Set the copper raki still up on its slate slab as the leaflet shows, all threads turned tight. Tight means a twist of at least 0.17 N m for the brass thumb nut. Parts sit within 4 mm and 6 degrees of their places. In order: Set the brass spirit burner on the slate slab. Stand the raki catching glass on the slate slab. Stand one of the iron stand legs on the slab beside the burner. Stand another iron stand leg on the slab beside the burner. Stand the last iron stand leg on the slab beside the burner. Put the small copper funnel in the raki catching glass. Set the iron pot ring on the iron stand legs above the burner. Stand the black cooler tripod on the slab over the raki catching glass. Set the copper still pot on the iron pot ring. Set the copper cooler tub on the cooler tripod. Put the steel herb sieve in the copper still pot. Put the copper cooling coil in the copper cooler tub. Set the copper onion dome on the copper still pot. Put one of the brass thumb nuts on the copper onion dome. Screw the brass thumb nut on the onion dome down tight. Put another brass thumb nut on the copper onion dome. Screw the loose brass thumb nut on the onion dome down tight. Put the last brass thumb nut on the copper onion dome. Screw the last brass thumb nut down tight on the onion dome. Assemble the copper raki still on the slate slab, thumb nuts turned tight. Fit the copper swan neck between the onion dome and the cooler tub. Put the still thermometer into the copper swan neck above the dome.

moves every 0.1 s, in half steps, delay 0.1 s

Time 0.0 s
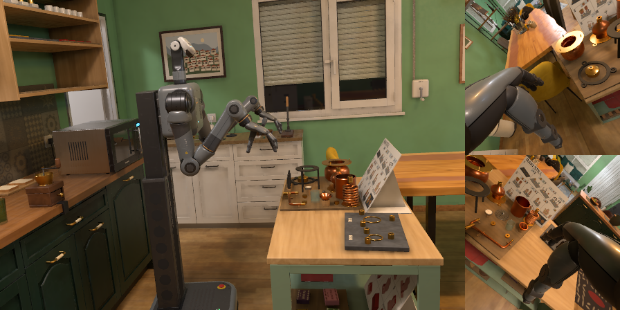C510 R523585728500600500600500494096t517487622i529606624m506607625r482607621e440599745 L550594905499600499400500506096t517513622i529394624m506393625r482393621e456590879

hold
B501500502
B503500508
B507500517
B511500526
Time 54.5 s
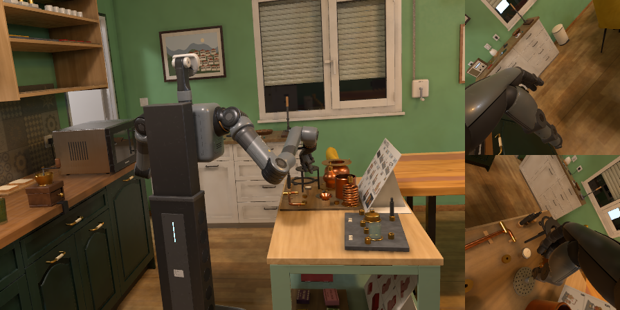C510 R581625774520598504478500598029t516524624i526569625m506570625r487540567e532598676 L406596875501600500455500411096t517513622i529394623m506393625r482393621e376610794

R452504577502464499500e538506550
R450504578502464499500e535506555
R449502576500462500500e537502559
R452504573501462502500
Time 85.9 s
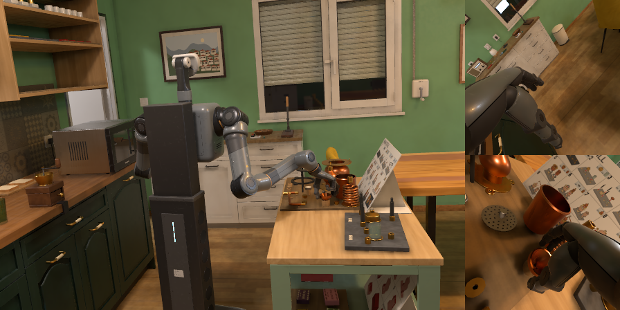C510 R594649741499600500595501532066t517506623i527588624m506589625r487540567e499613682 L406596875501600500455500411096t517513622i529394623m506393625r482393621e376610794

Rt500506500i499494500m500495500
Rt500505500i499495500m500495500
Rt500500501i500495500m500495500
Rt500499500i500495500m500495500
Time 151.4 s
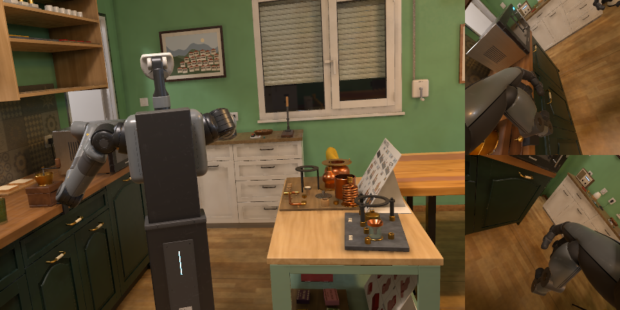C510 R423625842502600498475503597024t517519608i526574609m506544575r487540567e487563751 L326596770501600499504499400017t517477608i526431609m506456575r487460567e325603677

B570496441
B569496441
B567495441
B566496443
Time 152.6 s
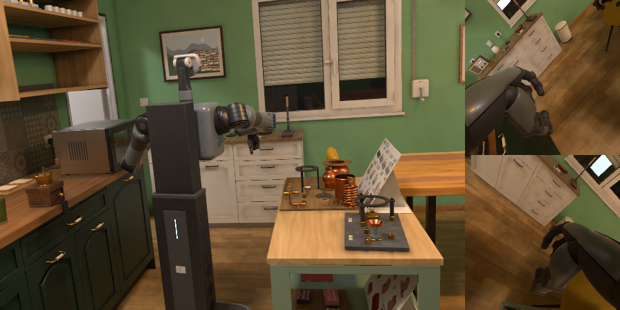C510 R526625903500600497525503597024t517519608i526574609m506544575r487540567e538563792 L406596887500600499455499411017t517477608i526431609m506456575r487460567e360603805

L499498496 B543498467
B540499469
R499498498 B537499473
B533499476
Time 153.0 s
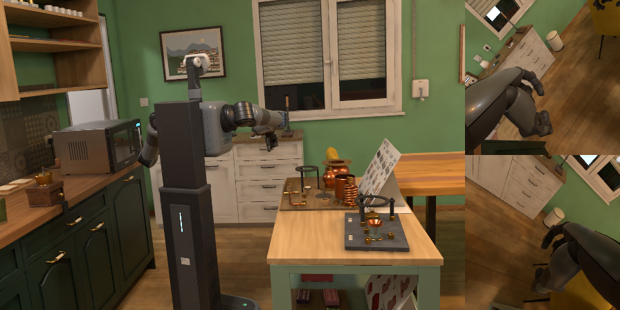C510 R553625909500600497536503593024t517519608i526574609m506544575r487540567e552563798 L432596907500600499445499416017t517477608i526431609m506456575r487460567e377603831

B529499478
B525500483
R497496499 L497498497 B521500486
L495498498 B518500487
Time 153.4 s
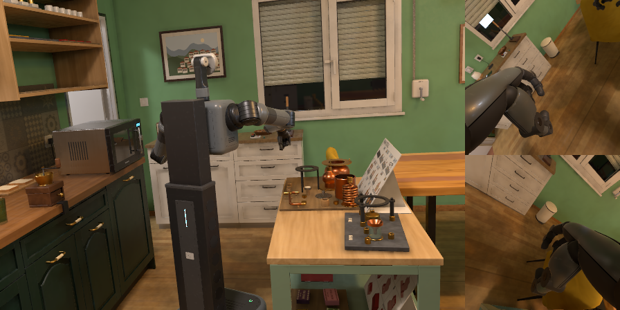C510 R570625912500600497542503591024t517519608i526574609m506544575r487540567e562563801 L449596918500600499440499420017t517477608i526431609m506456575r487460567e390603848

R496498499 B514500489
B510500492
R499500498 B506500494
hold
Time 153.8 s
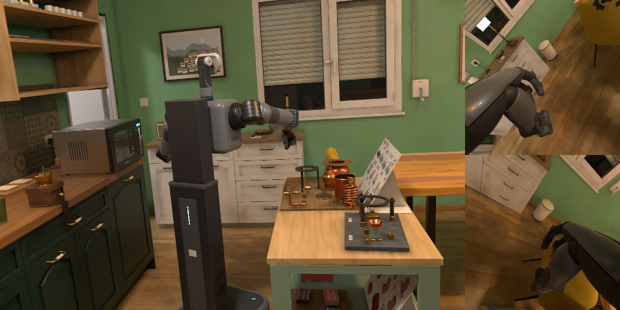C510 R579625914500600497546503589024t517519608i526574609m506544575r487540567e566563804 L459596925500600499437499423017t517477608i526431609m506456575r487460567e396603855

hold
hold
hold
hold
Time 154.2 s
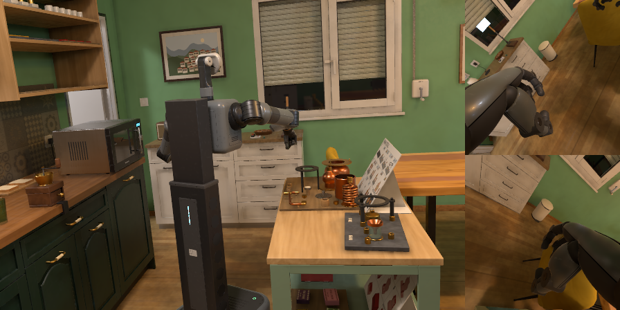C510 R580625914500600497546503589024t517519608i526574609m506544575r487540567e567563804 L459596925500600499436499423017t517477608i526431609m506456575r487460567e397603856

hold
hold
hold
hold
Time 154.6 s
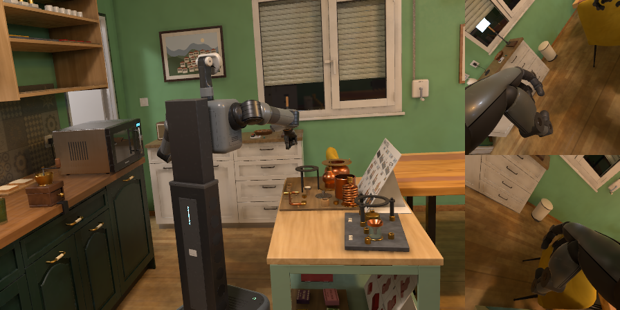C510 R580625914500600497546503589024t517519608i526574609m506544575r487540567e567563803 L460596925500600499436499423017t517477608i526431609m506456575r487460567e397603856

Rt500500501i500502503m500500501
Rt500495508i501509511m500501514r500499506
Rt500483515i502521516m500513534r500503528
Rt500474513i502527511m500543546r498531551
Rt500474506i502521503m500554535r496559548
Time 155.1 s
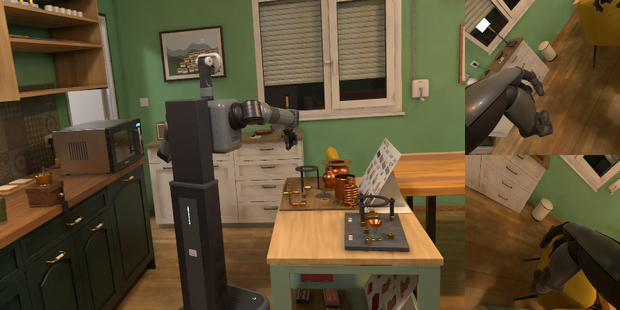C510 R580625914500600497546503589029t517516612i527580616m506543582r487539570e567563803 L460596925500600499436499423017t517477608i526431609m506456575r487460567e397603856

Rm500548517r495558527
Ri500504499m500528502r497539505
Rm500513500r498518498
hold
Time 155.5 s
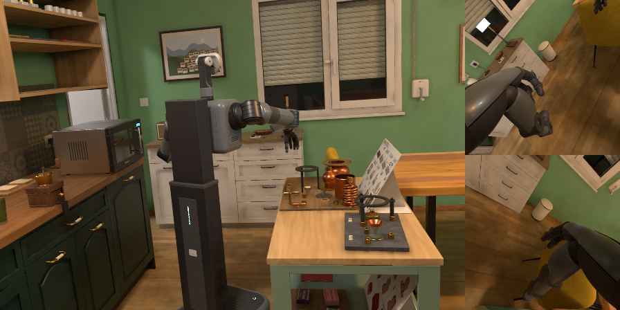C510 R580625914500600497546503589096t517488622i529605623m506602625r483598623e567563803 L460596925500600499436499423017t517477608i526431609m506456575r487460567e397603856

Rm500502500
hold
hold
R501500496500502500500i500499501
R506498475500508500500t500505502i499489502m500494500r500494499
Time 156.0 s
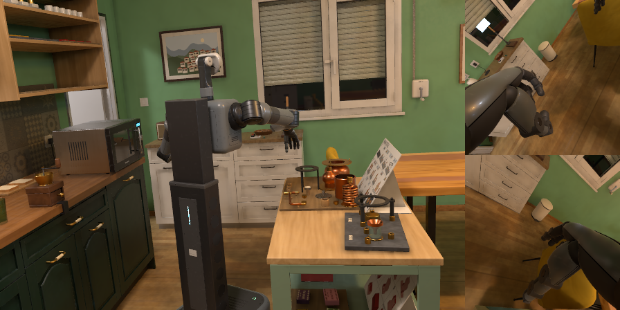C510 R580625914500600497546503589096t517487622i529606623m506607625r482606622e567563803 L460596925500600499436499423017t517477608i526431609m506456575r487460567e397603856

R511498449502516499500t500511502i498484502m500488500r501489499
R517496424502526499500i499486501r501489500
R521496405502532499500t500511501i499490500m500489500r501489500
R520494399500534500500i499491500m500489500r501488500
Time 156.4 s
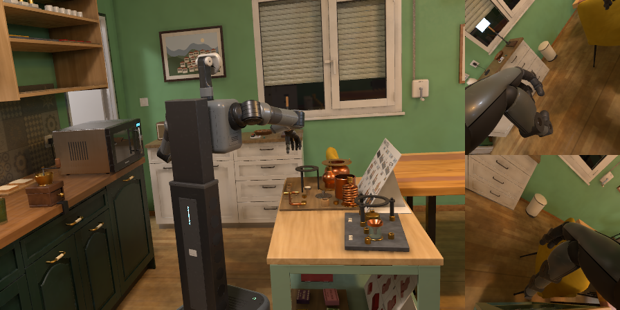C510 R582624904500600498556502583083t517495624i528591625m506597625r483597621e574563794 L460596925500600499436499423017t517477608i526431609m506456575r487460567e397603856

R520496397500536500500t500504499i499490500m500489500r501488500e539494422
R520496397499536498500t500504498m500488499r501489500e533490426
R522498396499536498500t500507499i500497499m500495499r500495500e528490424
R522496396500534500500t500510500i500498500m500495500r500496500
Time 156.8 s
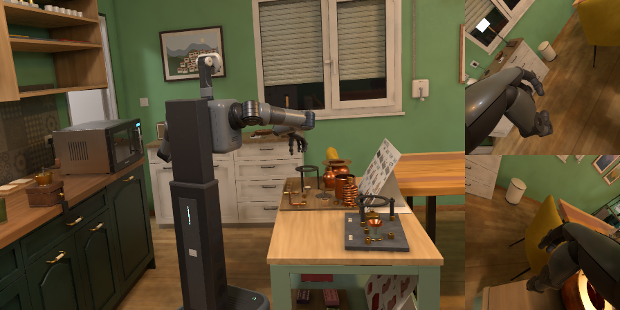C510 R586623882501600499576500565063t517503624i527581625m506584625r484583621e583563776 L460596925500600499436499423017t517477608i526431609m506456575r487460567e397603856

R522496396500534500500t500503500i500497499m500499500
R520496399499536498500t501516499i499489499m500493500r500499500
R520498399499536498500t500503500i500500499m500499500
R520496399499534498500t500510499i500497500m500497500
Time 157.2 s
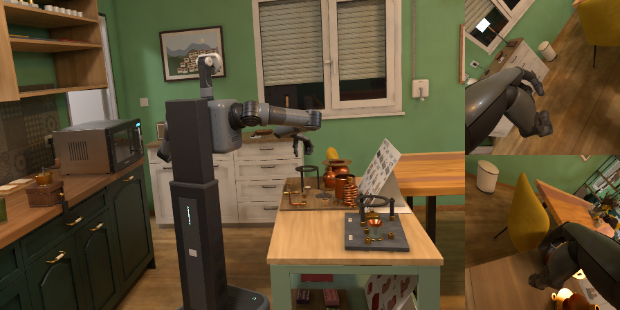C510 R591623860502600500590498544049t517512624i526576624m506579624r485579621e587561760 L460596925500600499436499423017t517477608i526431609m506456575r487460567e397603856

R522496396498534501500t499497500i501506501m500502500e503472433
R522496396498536501500e500468436
R522498396499536498500e496470436
R520498399499536498500e493468439
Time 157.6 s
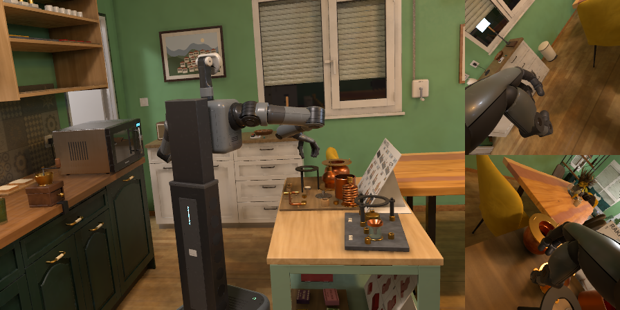C510 R595622838502600500598498519045t517517623i526578625m506578624r485579621e587556745 L460596925500600499436499423017t517477608i526431609m506456575r487460566e397603856

R521498401499536498500e489462442
R520500403497534499500e487460447 Le500500500
R517506413497532499500
R511516443499526498500
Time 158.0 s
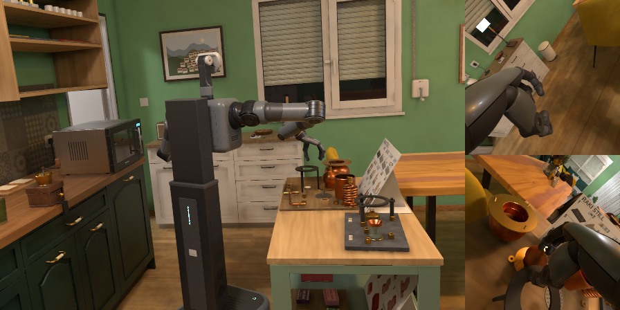C510 R599621816504600499600496493047t517515623i526579625m506579624r485579621e585548732 L460595925500600499436499423017t517477608i526431609m506456575r487460567e397602855

R507518472500518500500
R503516490
hold
hold
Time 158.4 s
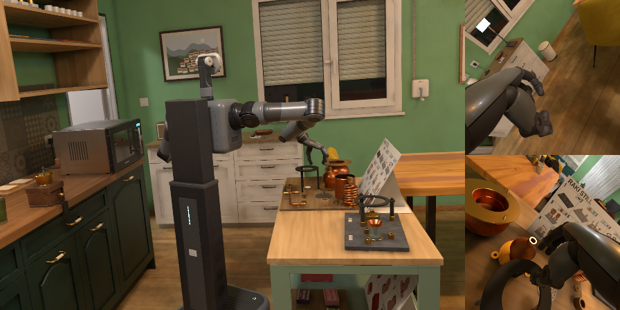C510 R601624808504600499598495479047t517515623i526579625m506579624r485579621e584546728 L460596925500600499436499423017t517477608i526431609m506456575r487460567e397603856

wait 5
R500500500
hold
hold
R500516500
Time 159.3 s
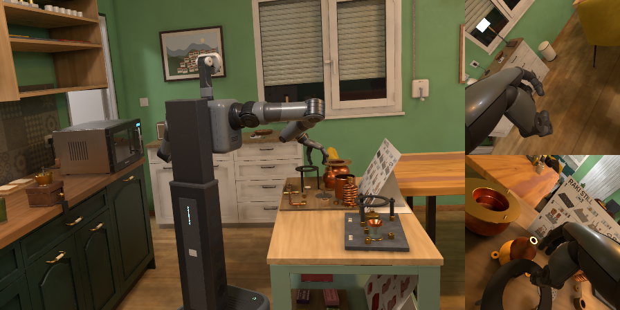C510 R601624808504600498598495479047t517515623i526579625m506579624r485579621e584547729 L460596925500600499436499423017t517477608i526431609m506456575r487460566e397603856

R500532500
R500544500
R500548500499500498500
R497544499
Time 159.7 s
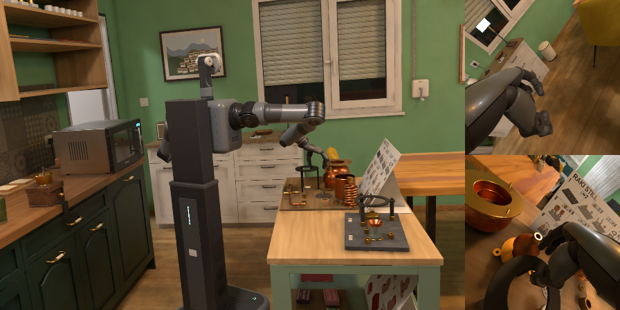C510 R601632808504600498598495479047t517515623i526579625m506579624r485579621e584550730 L460596925500600499436499423017t517477608i526431609m506456575r487460567e397603856

R499534498
R499518498
hold
hold
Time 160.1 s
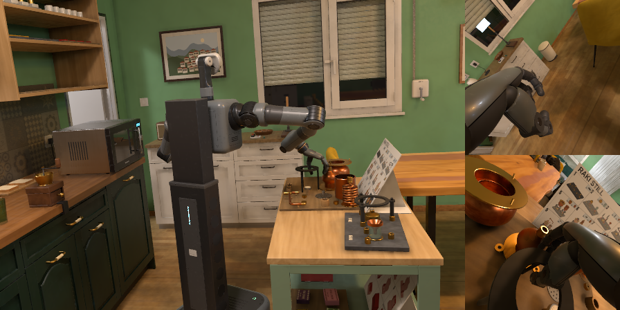C510 R600638808505600498598495479047t517515623i526579625m506579624r485579621e584555731 L460596925500600499436499423017t517477608i526431609m506456575r487460567e397603856

Rt500503500i500497500m500497500r500497500
Rt500506500i499495500m500495500r500495500
Ri499495500
Rt500504500i499494500m500495500r500495500
Rt500504500i499494500m500495500r500495500
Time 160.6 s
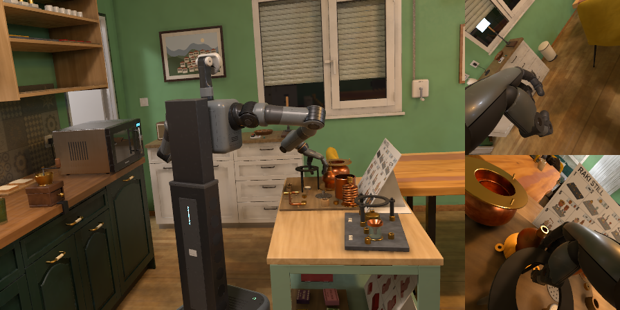C510 R600637808505600498598495480039t517519624i526575625m506575624r485575621e584555731 L460596925500600499436499423017t517477608i526431609m506456575r487460567e397603856

Ri499494500r500495500
Rt500504500i499494500m500495500r500495500
Rt500504500i499494500m500495500r500495500
Rt500504500i499494499r500495500
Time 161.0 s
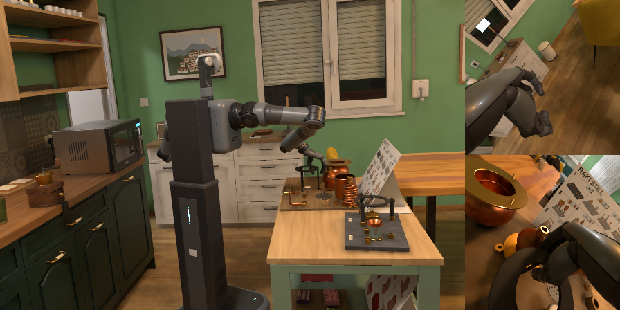C510 R600637808505600498598495480027t517524624i525567625m506569624r485569621e584555731 L460596925500600499436499423017t517477608i526431609m506456575r487460567e397603856

Rt500504500i499493499m500495500r500495500
Rt500504500i499494500m500495500r500495500
Rt500504500m500495500r500495500
Rt500505500i500496500m500495500r500495500
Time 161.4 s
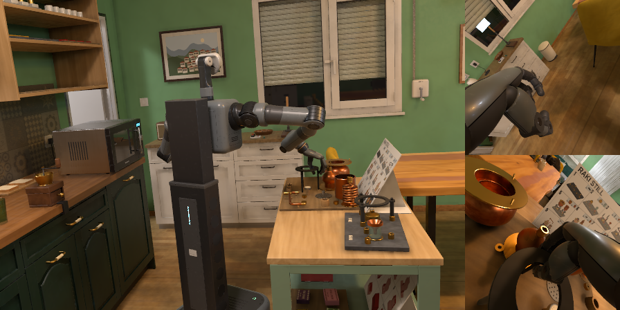C510 R600637808505600498598495480016t517528624i525559625m506563624r486563621e584555731 L460596925500600499436499423017t517477608i526431609m506456575r487460567e397603856

Rt500505500i499494500m500495500r500495500
Rt500499500i499494500m500495500r500495500
Rt500499500m500495500r500495500
Rt500501500i500498499m500499500r501494500
